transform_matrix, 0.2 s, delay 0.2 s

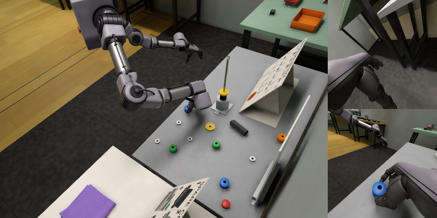R 313 -429 741, -34 26 -90, 69 72 -5, 19, tips 15 22 124, 23 70 125, 5 44 72, -11 40 64, -27 38 57. L 612 111 610, 0 0 -100, -100 0 0, 96, tips 15 12 123, 26 -105 124, 5 -106 125, -16 -106 122, -40 -102 103. Base. Camera -69 -1239 1705, 19 66 -73, 93 -37 -8
right matrix: -0.636 0.694 -0.336 0.313 0.645 0.718 0.262 -0.429 0.423 -0.050 -0.905 0.741; gripper: 0.019; thumb: 0.015 0.022 0.124; index: 0.023 0.070 0.125; middle: 0.005 0.044 0.072; ring: -0.011 0.040 0.064; little: -0.027 0.038 0.057
left matrix: 0.000 -1.000 0.000 0.612 -1.000 0.000 0.000 0.111 0.000 0.000 -1.000 0.610; gripper: 0.096; thumb: 0.015 0.012 0.123; index: 0.026 -0.105 0.124; middle: 0.005 -0.106 0.125; ring: -0.016 -0.106 0.122; little: -0.040 -0.102 0.103
base: 0.000 0.000 0.000

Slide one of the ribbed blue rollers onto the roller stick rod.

right matrix: -0.637 0.694 -0.336 0.315 0.645 0.718 0.262 -0.430 0.423 -0.050 -0.905 0.766; gripper: 0.004; thumb: 0.016 0.036 0.121; index: 0.022 0.056 0.122; middle: 0.005 0.044 0.067; ring: -0.011 0.040 0.059; little: -0.027 0.038 0.055
